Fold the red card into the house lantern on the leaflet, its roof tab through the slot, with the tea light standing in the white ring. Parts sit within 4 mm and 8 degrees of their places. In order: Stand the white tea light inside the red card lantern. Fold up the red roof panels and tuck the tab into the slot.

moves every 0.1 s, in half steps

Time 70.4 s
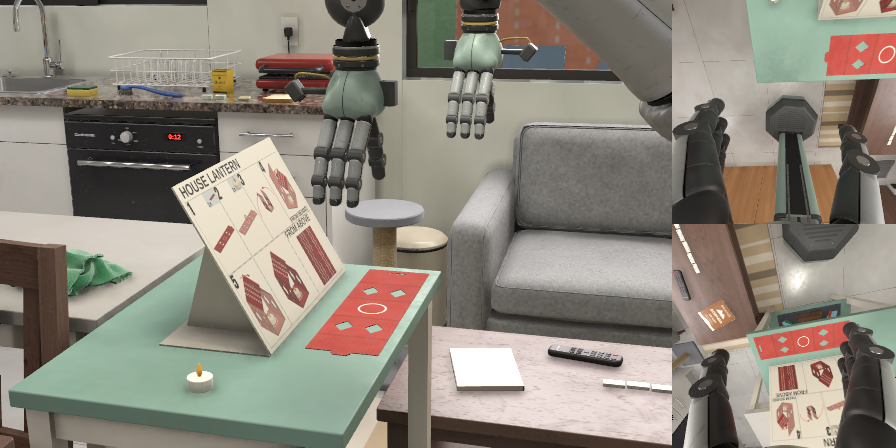C516 R558566635499600500459500409126t500425645i523574647m500574647r477574647e632486644 L505570548499600500541500591126t500576645i523426647m500426647r477426647e534486478

R501498498 L501498498
B503498501
B510495503
B519489505
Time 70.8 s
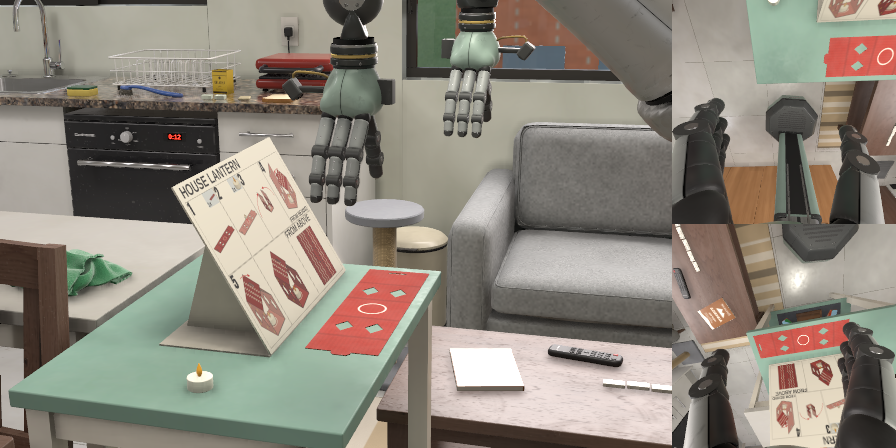C516 R556566636499600501459500409126t500425645i523574647m500574647r477574647e630486645 L504570549499600500540500592126t500576645i523426647m500426647r477426647e533486479

B528484507
B537480510
B544476512
B549473513
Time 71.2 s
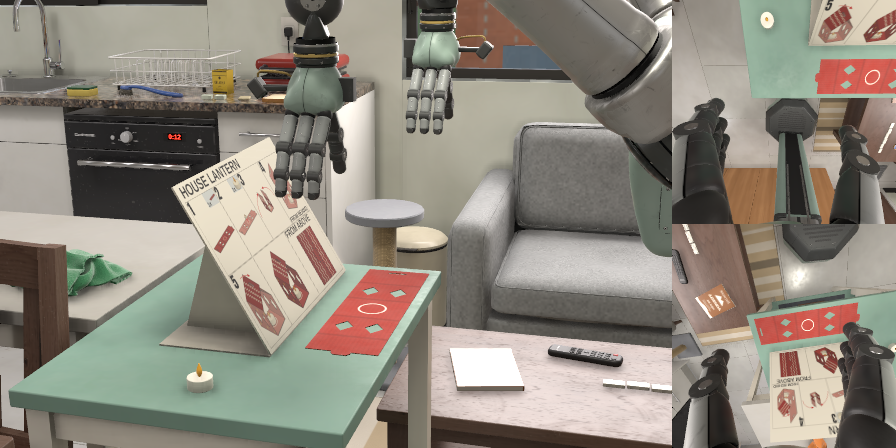C516 R539566649499600500462500407126t500425645i523574647m500574647r477574647e616486659 L490570560500600500537500593126t500576645i523426647m500426647r477426647e523486490

R504498498 L504498498 B551472513
B552472514
B551472514
B548474513
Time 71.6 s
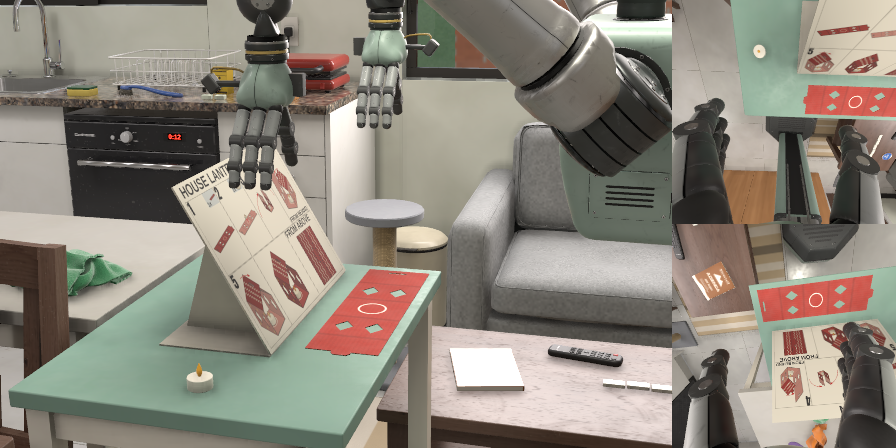C516 R519566666499600500466500406126t500425645i523574647m500574647r477574647e595486678 L473570575499600500533501594126t500576645i523426647m500426647r477426647e509486505

B544476511
B537480510
B529484508
B520488506
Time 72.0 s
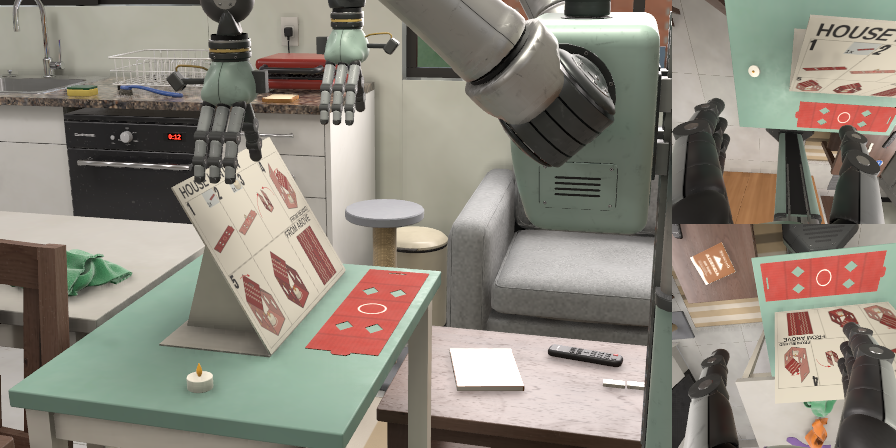C516 R504567676500600500469500405126t500425645i523574647m500574647r477574647e579486691 L461571584500600499531501595126t500576645i523426647m500426647r477426647e498486516

B511494503
hold
hold
hold
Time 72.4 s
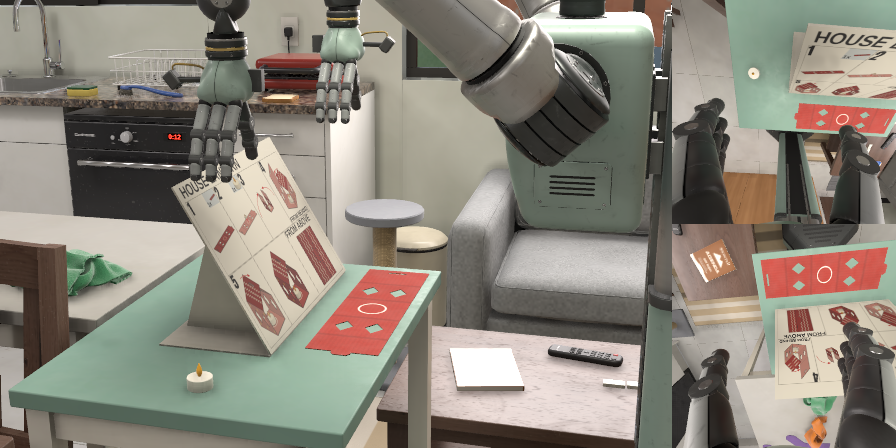C516 R503566676499600500469500405126t500425645i523574647m500574647r477574647e576486694 L461570584499600500530500595126t500576645i523426647m500426647r477426647e497486517

hold
hold
hold
hold
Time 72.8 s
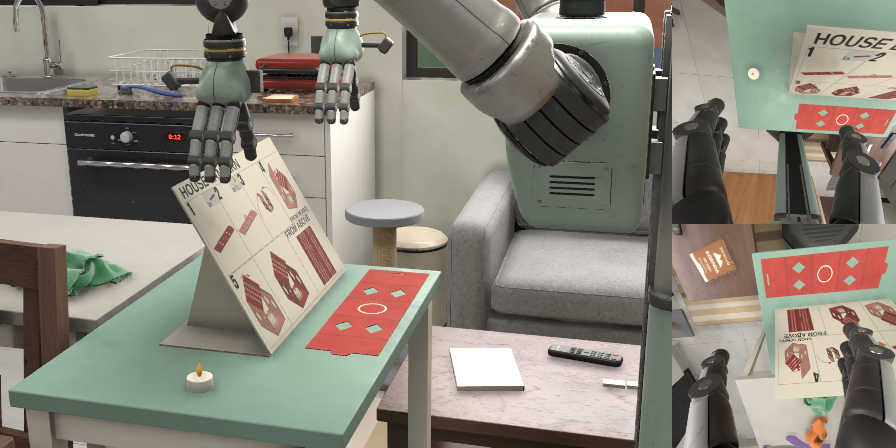C516 R503566677499600500469500405126t500425645i523574647m500574647r477574647e576486694 L460570584500600500531501595126t500576645i523426647m500426647r477426647e496486518

hold
R513522501494500501500t500501500i500499500m500499500r500499500e511506509 L497518486500490500500t500498500i500502500m500502500r500502500
R523550508489500502500t500505500i500495500m500495500r500495500e523520527 L491540477500480500500t500495500i500505500m500505500r500505500
R529572514485500505500t500508500i500492500m500492500r500492500 L486558470500472500500t500492500i500508500m500508500r500508500
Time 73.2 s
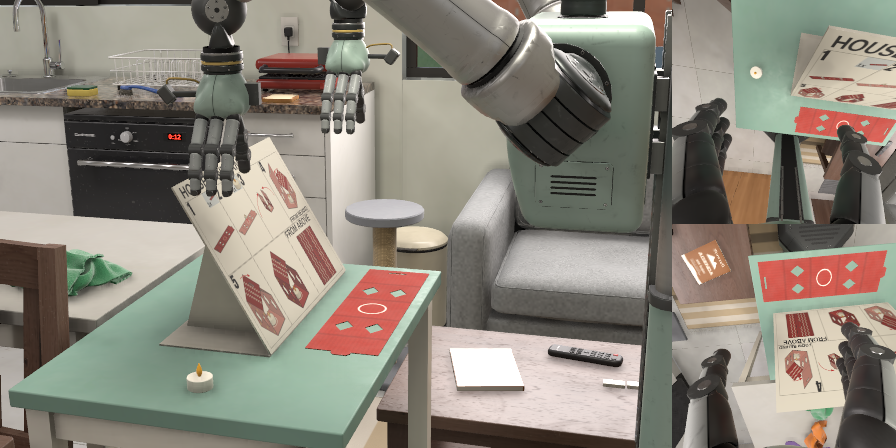C516 R506573678498600495469495405125t500428645i523570647m500570647r477570647e579488696 L459576581500600500521501598125t500572645i523430647m500430647r477430647e494488516

R532582516484500506500t500510500i500490500m500490500r500490500 L486564467500468500500t500490500i500510500m500510500r500510500
R538588515481500507500t500510500i500490500m500490500r500490500 L485570464500466500500t500490500i500511500m500511500r500511500
R536584514481500507500t500508500i500489500m500489500r500489500 L485566464502468501500t500491500i500511500m500511500r500511500
R538586515482500505500t500507499i500489499m500489499r500489499 L484568461502466501500t500493500i500511500m500511500r500511500
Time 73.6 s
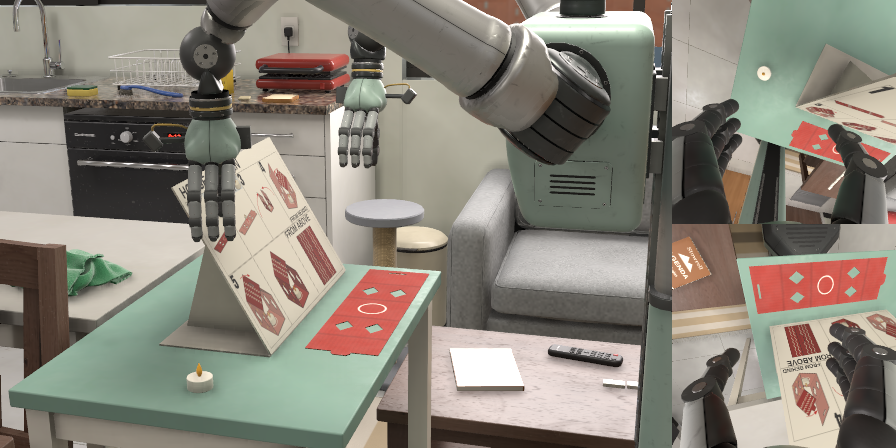C516 R513593681494598481470480407101t500438646i523557647m500557647r477557647e588503708 L454591574500600500496500600101t500561646i523443647m500443647r477443647e489497510

R538586515482500505500t500506499i500489499m500489499r500489499 L483568460500466500500t500494500i500511500m500511500r500511500
R536586514482500505500t500506500i500490500m500490500r500490500 L482568462500466500500t500494500i500511500m500511500r500511500
R536586514482500505500t500507499i500494500m500494500r500494500 L483568463500466500500t500493500i500510500m500510500r500510500
R537586517484500506500t500508499i500494500m500494500r500494500e543578523 L485568464499466502500t500492499i500504500m500504500r500504500
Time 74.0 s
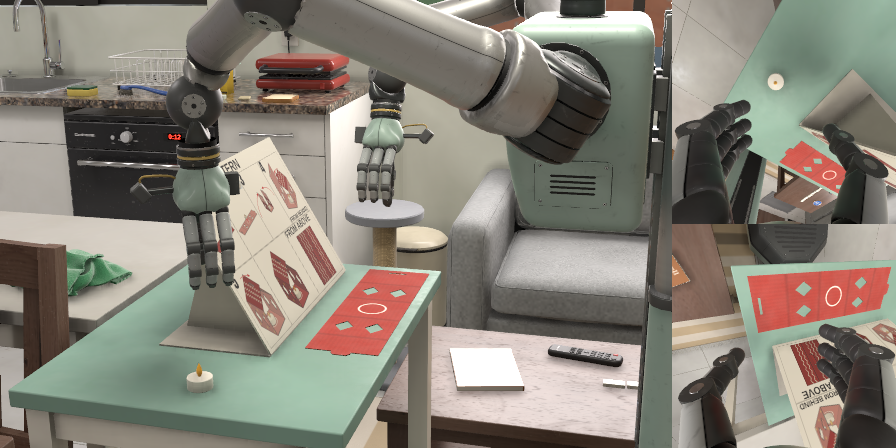C516 R520612685490594468471467410084t500445645i523547646m500547646r477547646e598519715 L450606566500600500470500596082t500555646i523455647m500455647r477455647e484507505

R537586517484500506500t500510500i500495500m500495500r500495500 L485568464499468502500t500491499i500504500m500504500r500504500
R538588515482500505500t500510500 L487570468502468501500t500490500
R534582514482500505500t500505500i500495500m500495500r500495500 L488570471502468501500t500499500i500503500m500503500r500503500e483558482
R532574513485500505500t500498500i500499500m500499500r500499500 L491566477500470500500t500490500i500508499m500508499r500508499e484556488
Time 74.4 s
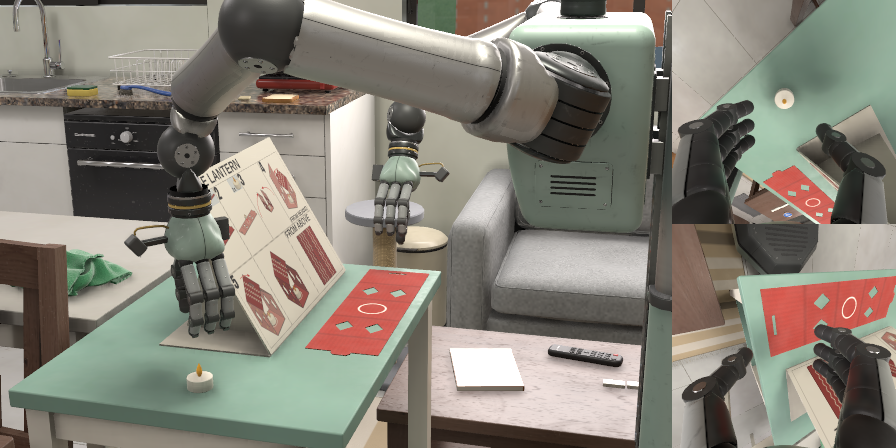C516 R528631688487589456473454416070t500454645i523542646m500542646r477542646e606533718 L447622560500600500448500586072t500548645i523458647m500458647r477458647e481517501

R527560510490500505500t500499500 L494554487500476500500t500500499i500501500m500501500r500501500
R516532505493500503500t500503500 L500528496500486500500t500497500i500499500m500499500r500499500
R507508500t500510500i500495500m500495500r500495500
Rt500501500i500500501m500500501r500500501 L501498498t500499500
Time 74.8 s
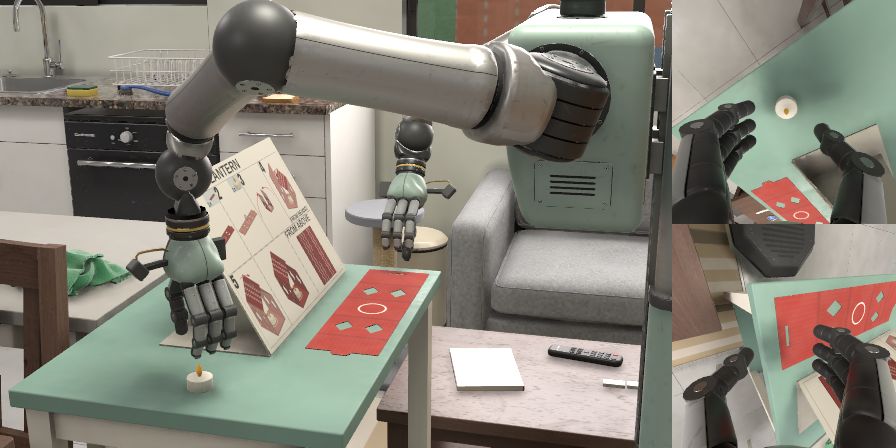C516 R530638689485586452474450418066t500457645i523540646m500540646r477540646e607537718 L447627559500600500441500581068t500545645i523459647m500459647r477459647e479523500

Rt500501500i500501500m500501500r500501500 Lt500499500
Rt500499500i500502500m500502500r500502500
hold
R501496498
R502494497 L502496497
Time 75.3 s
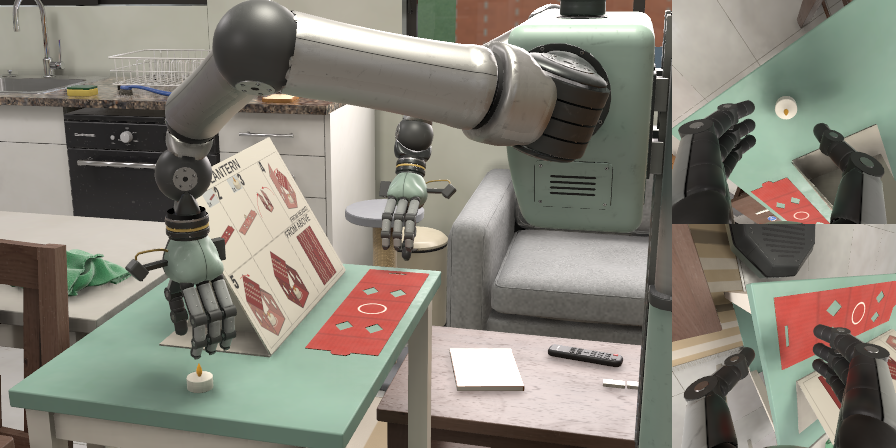C516 R530637689485587452474450417068t500456645i523542647m500542647r477542647e607537718 L447627559500600500441500581068t500544645i523459647m500459647r477459647e479523500

hold
hold
R501498498
hold
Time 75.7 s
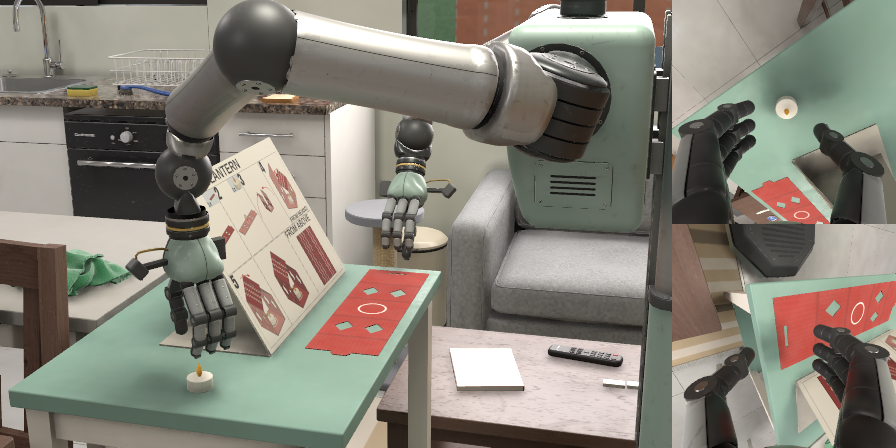C516 R530637689485587452474450417068t500456645i523542647m500542647r477542647e607537718 L447627559500600500441500581068t500544645i523459647m500459647r477459647e479523500

L501508498t500497500i500503500m500503500r500503500
L502522501t500493500i500507500m500507500r500507500
L502538501t500490500i500510500m500510500r500510500
L502550501t500488500i500512500m500512500r500512500
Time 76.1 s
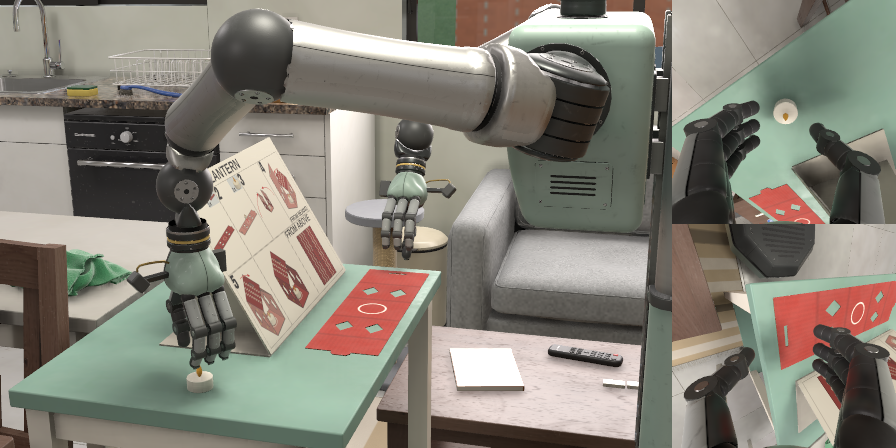C516 R530637689485587452474450417068t500456645i523542647m500542647r477542647e607537718 L447633560501600500441501581055t500538645i523466647m500466647r477466647e478526501

L501552498t500488500i500512500m500512500r500512500
L501548498t500488500i500511500m500511500r500511500
L502538497t500497499i500502499m500502499r500502499
L502526497t500493498i500504499m500504499r500504499
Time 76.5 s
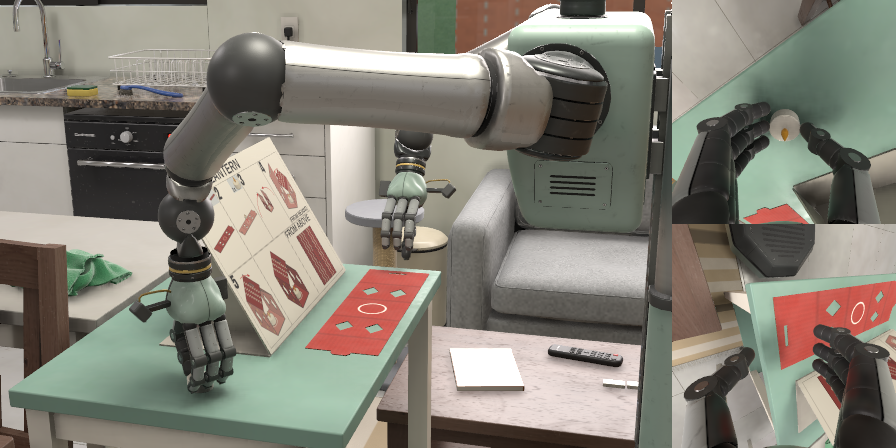C516 R530637689485587452474450417068t500456645i523542647m500542647r477542647e607537718 L447643560501600500441501581036t500528645i523475646m500475646r477475646e477532503

L502514497t500499500i500502500m500501500r500502500
Lt500495499m500503500
Lt500493499i500503500m500505500r500503500
Lt500491498i500504499m500506499r500504499
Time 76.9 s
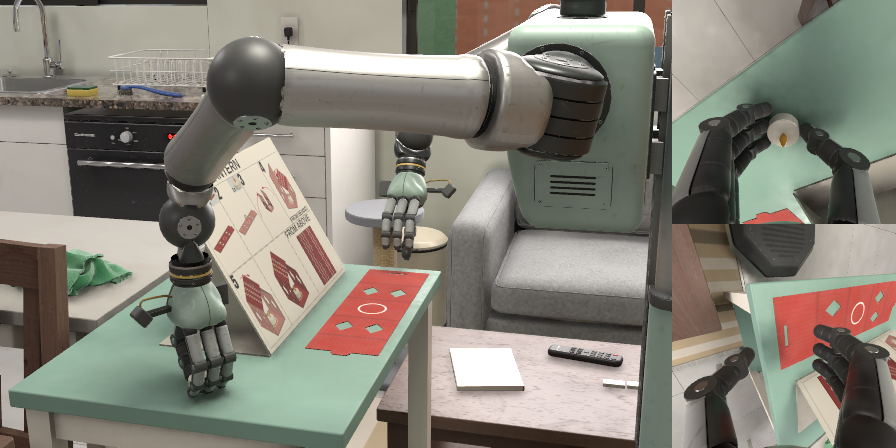C516 R530637689485587452474450417068t500456645i523542647m500542647r477542647e607537718 L447644560500600500441500581033t500525644i523478646m500475647r477478646e476533503

hold
Lt500491498i500504499m500509498r500504499
Lt500492498
Lt500493498m500510498
Lm500508498r500501500
R502498497504500500500 L507484500t500495499i500499500m500507498
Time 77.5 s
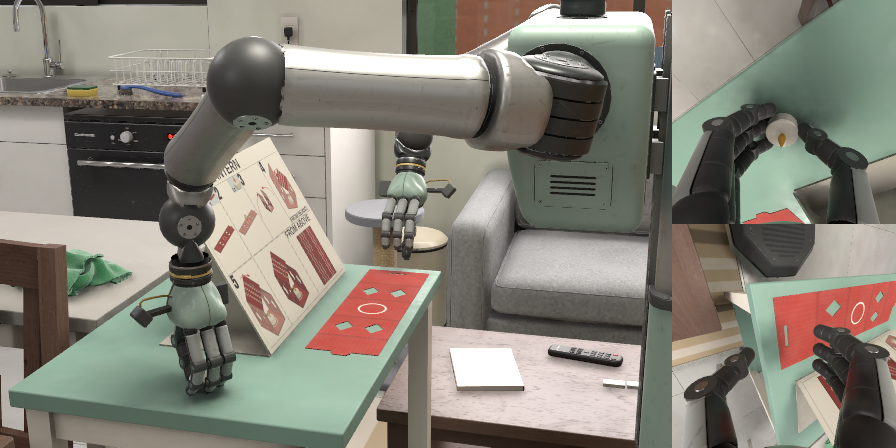C516 R530637689485587452474450417068t500456645i523542647m500542647r477542647e607537718 L447644560500600500441500581032t500524644i523482645m500475647r477481646e476533503

R500496496510500499500 L521456501502496501500t500496499r500500501
R502496494515500495500 L544448505501486503500t500497499
R500496493522500492500 L574466507500474500500i500499501m500507499e507482485
R498498492524500492500 L590486508498466499500e504492491
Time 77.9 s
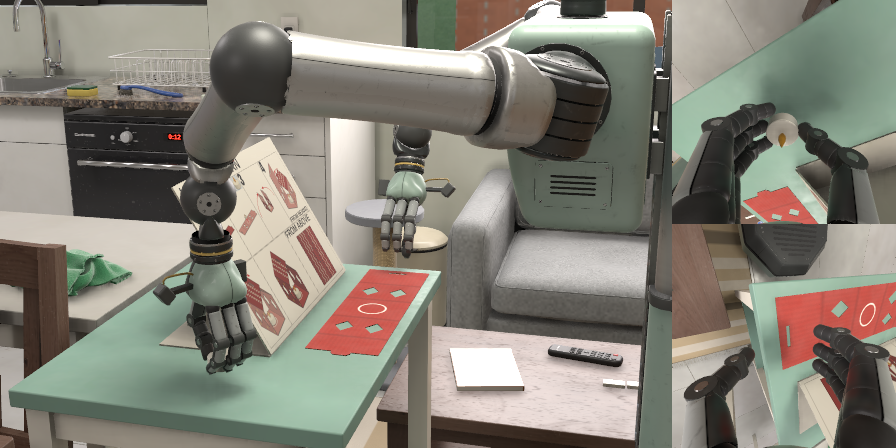C516 R530637689488592462472460412068t500456645i523542647m500542647r477542647e605534718 L456636561499600500433500574033t500524645i523481646m500475647r477481647e478528499

R498498492524500492500 L596494509500462500500r500500499e502504489
R500498493523500493500 L596498517500460500500t500497500i500499500e498508503
R499496494519500496500 L593500529501460498500t500498500m500506499r500499500e493508522
R500498496514500497500 L580498549499460497500m500506498
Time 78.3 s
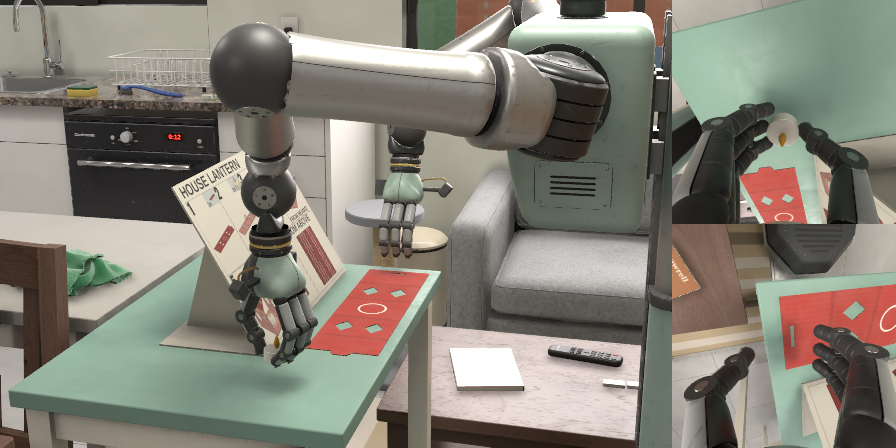C516 R529637688493597478471477407068t500456645i523542647m500542647r477542647e597528717 L476636565499600500414499552033t500525645i523480646m500475647r477481646e478529500

L564498567498462499500
L552500581500462500500
L545500586501462498500
R501496498 L541498588501460498500
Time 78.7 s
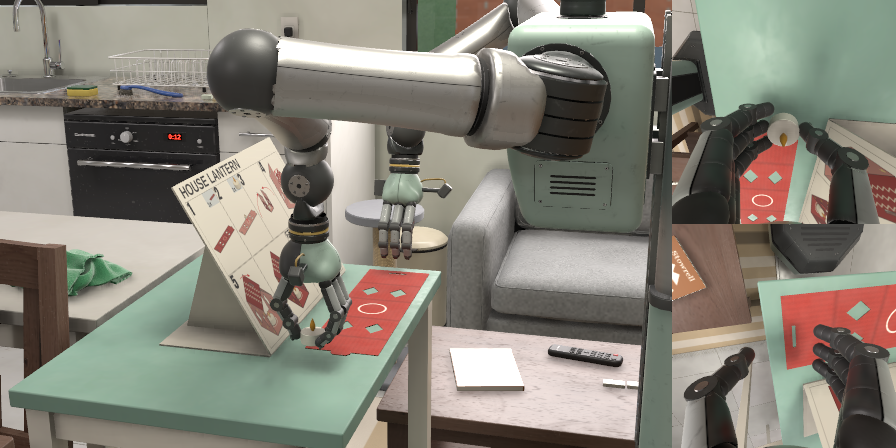C516 R529637688494598480471479407068t500456645i523542647m500542647r477542647e595527717 L488636582500600500403500525033t500526645i523480646m500475647r477480646e475532517

L539498587500460500500e503510599
L540498585500462500500
L542498586500462500500
L542498586500460500500e521496597
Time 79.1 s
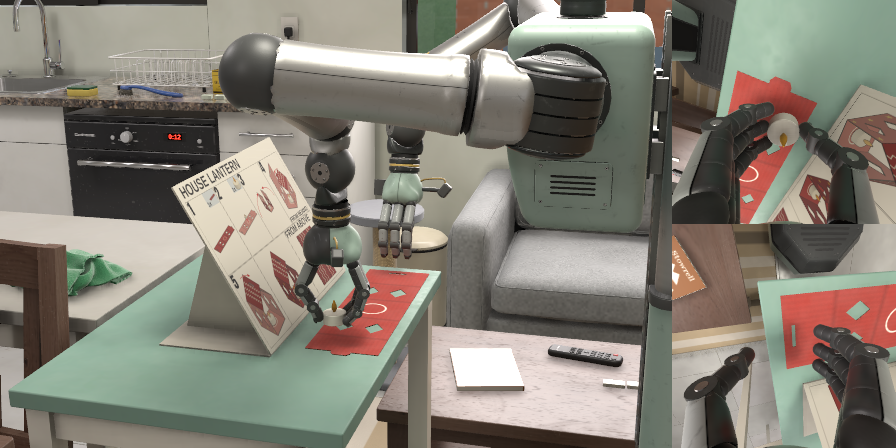C516 R529637688494598480471479407068t500456645i523542647m500542647r477542647e595527717 L497636601500600499400500496033t500526645i523480646m500475647r477480646e477535537

L542498586502460501500e528488597
L539498587502462501500e531502589
L540500585501462498500
L538502581500464500500
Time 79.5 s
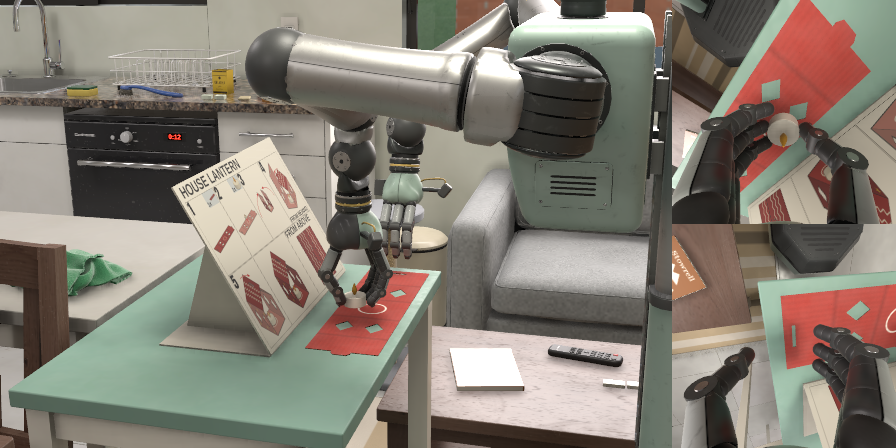C516 R529637688494598480471479407068t500456645i523542647m500542647r477542647e596527717 L506636620500600499406500467033t500526645i523480646m500475647r477480646e483535557

L538506581502468501500
L531516563502478501500
L518524535
L507522512
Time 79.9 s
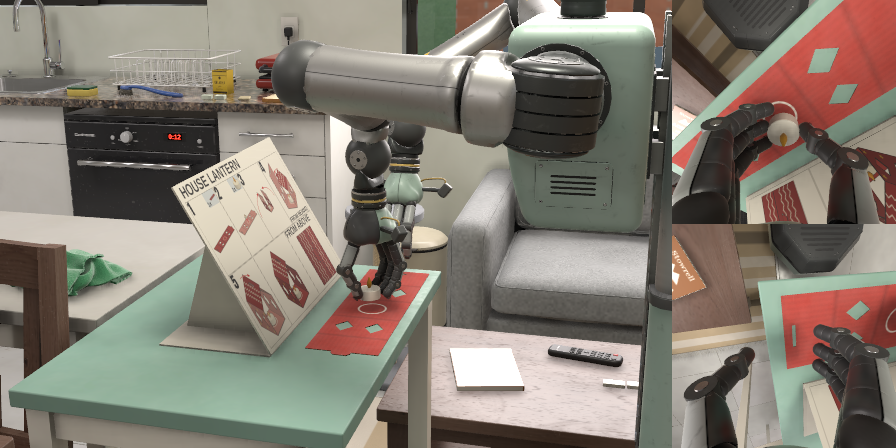C516 R529637688494598480471479407068t500456645i523542647m500542647r477542647e595527717 L513639634500600499412500452033t500526645i523480646m500475647r477480646e490540570

L502510501
hold
hold
hold
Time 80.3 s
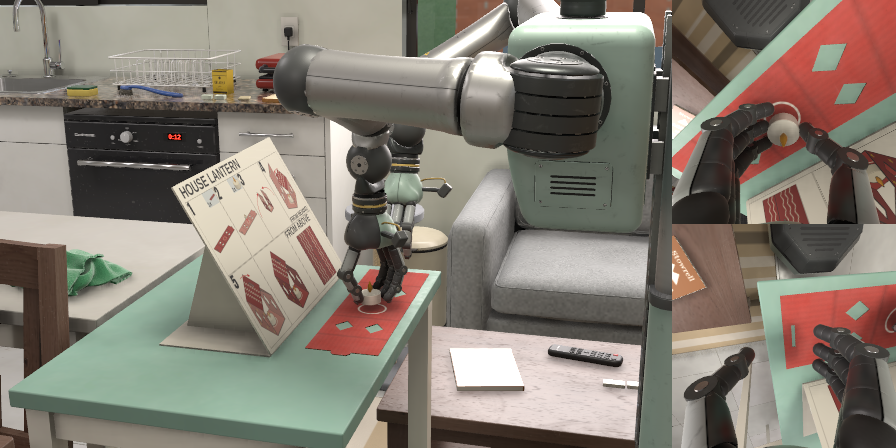C516 R529637688494598480471479407068t500456645i523542647m500542647r477542647e595527717 L513641635500600500412500452033t500526645i523480646m500475647r477480646e490541570

L502498497500498500500
L502500497
L504506498
L507512497
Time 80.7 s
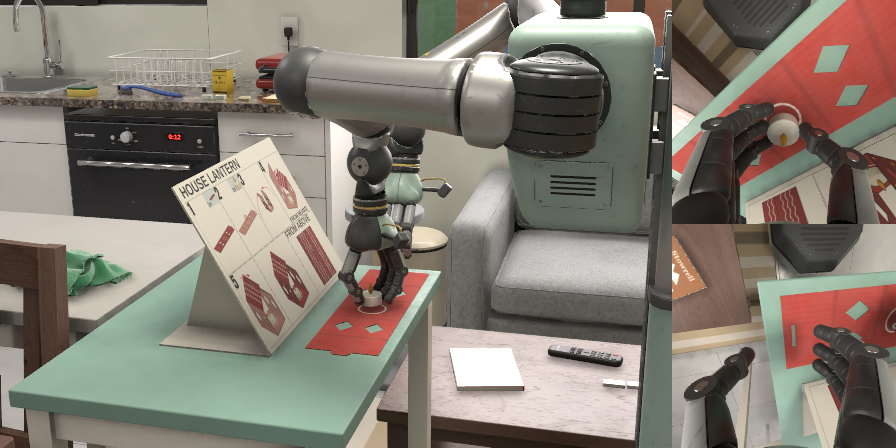C516 R529637688494598480471479407068t500456645i523542647m500542647r477542647e595527717 L513642635500600500413500451033t500526645i523480646m500475647r477480646e491542570

L507512497
L504510498
hold
Lm500505499
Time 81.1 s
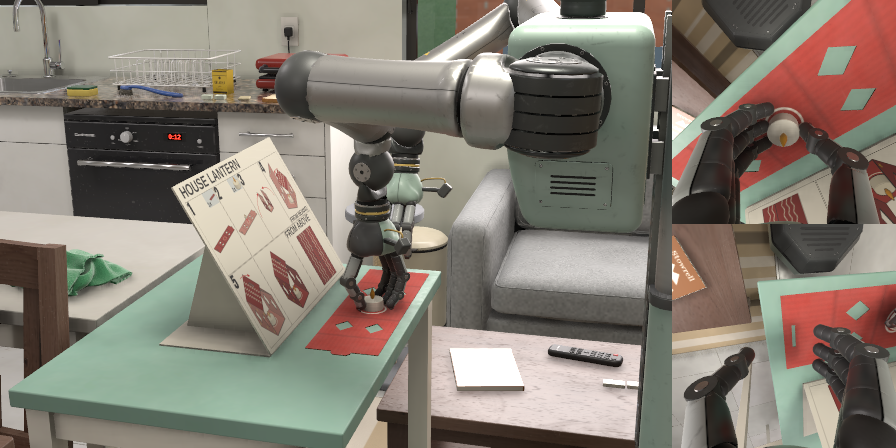C516 R529637688494598480471479407068t500456645i523542647m500542647r477542647e595527717 L514644634500600500413500451033t500526645i523480646m500475647r477480646e491543571

hold
hold
L501500498500496500500t500498500m500503500
L501498498500494500500t500501500m500501500
L501496498500496500500i500499500m500499500r500499500
